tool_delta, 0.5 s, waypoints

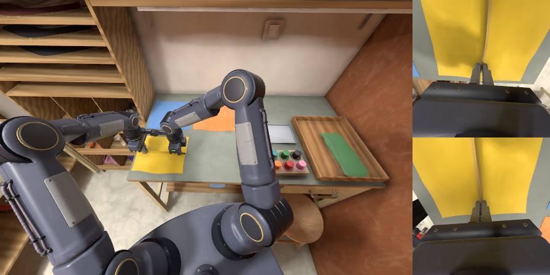R -137 661 404, 0 100 0, 5 0 100, 2. L -316 661 415, 0 100 0, -6 0 -100, 6. Base. Camera 674, 0 80 60, 100 0 0

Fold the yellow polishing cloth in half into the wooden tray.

R500501489500500500498 L500500490500500500495 B500500500
